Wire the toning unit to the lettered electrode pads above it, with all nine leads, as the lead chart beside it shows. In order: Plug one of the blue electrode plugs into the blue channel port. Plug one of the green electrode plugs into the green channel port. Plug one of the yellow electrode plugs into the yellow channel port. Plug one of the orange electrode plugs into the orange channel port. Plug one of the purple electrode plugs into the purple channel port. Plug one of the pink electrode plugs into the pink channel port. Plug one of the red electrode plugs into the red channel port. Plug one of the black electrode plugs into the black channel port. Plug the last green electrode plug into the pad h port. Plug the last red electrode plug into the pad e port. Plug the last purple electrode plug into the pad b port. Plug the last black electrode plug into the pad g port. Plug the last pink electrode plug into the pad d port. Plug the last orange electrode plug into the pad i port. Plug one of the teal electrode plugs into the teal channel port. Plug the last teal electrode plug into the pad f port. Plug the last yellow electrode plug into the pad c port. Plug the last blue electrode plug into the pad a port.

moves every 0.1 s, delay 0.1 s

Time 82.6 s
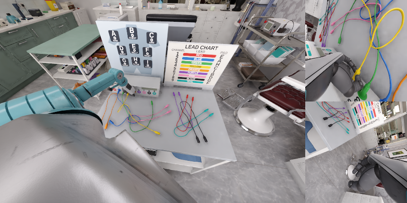C550 R626607242542591494514500599024t515527624i521566625m504566625e610541152 L452643390467585542411458516002t518466606i519443607m507455562e412581316 E543550

L499498505t501482490i504517488
hold
hold
hold
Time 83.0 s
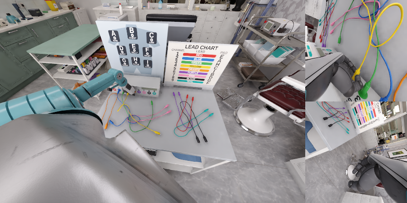C550 R626607242542591494514500599024t515527624i521566625m504566625e610541152 L452643391469584545411458517002t518466606i519443607m507455562e412582316 E543550

L499496506
L498495509
L498495511
L499496512
